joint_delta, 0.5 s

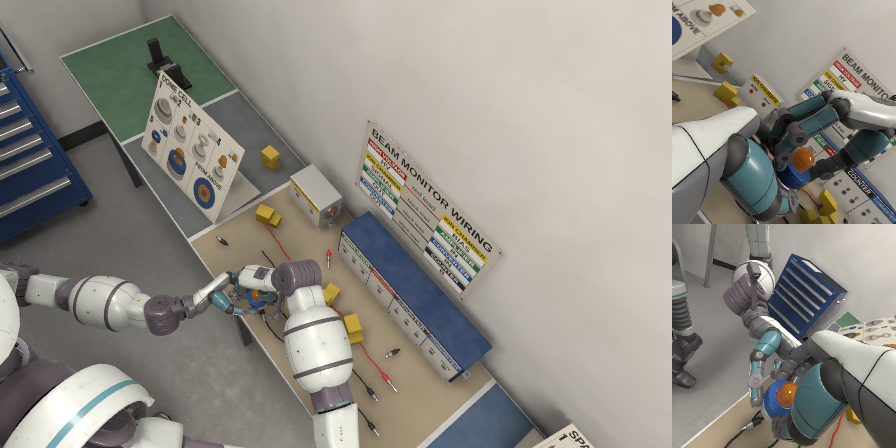R joints 46 57 -44 120 92 -74 -44, 482 -176 1008, -1 0 -100, -4 100 0, 46, tips 17 24 153, 36 90 154, 10 92 154. L joints 26 29 -67 122 -38 -43 147, 480 -170 980, 31 -93 -21, -95 -32 -1, 30, tips 20 -25 153, 22 -93 155, 9 -56 79. Torso joints 559. Camera 116 -538 2293, 46 21 -86, 53 -85 8

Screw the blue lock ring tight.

R496505503505490513524486t513526494i496487497m499486496 L494496502501491490500485t504482497i503521496m500500500
